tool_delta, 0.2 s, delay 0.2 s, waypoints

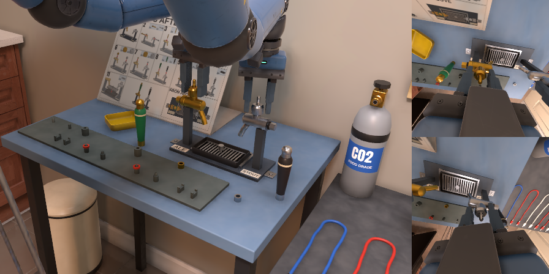R 130 358 848, 0 100 0, 99 0 -13, 36. L -13 358 940, 0 100 0, 83 0 -55, 36. Base. Camera 1360, 2 46 89, 100 -4 0

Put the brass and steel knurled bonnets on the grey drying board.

R500500501500500547464 L499500500500500547467 B500500500
